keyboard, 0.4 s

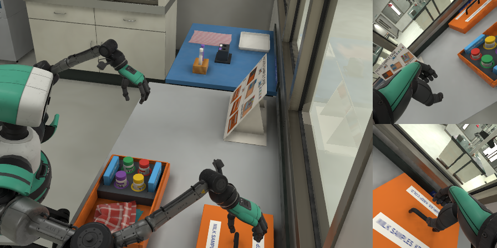R 204 862 761, 0 100 0, 100 0 -3, 48, tips 15 16 124, 21 78 125, 4 78 125, -12 78 121, -28 81 109. L -172 774 1337, 1 100 0, -96 1 27, 44, tips 15 -17 124, 21 -76 125, 4 -76 125, -12 -77 122, -28 -78 109. Base. Camera 1014, 2 55 83, 100 -4 0

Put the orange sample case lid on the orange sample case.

R> a16 f12 s7 x1 L> x1
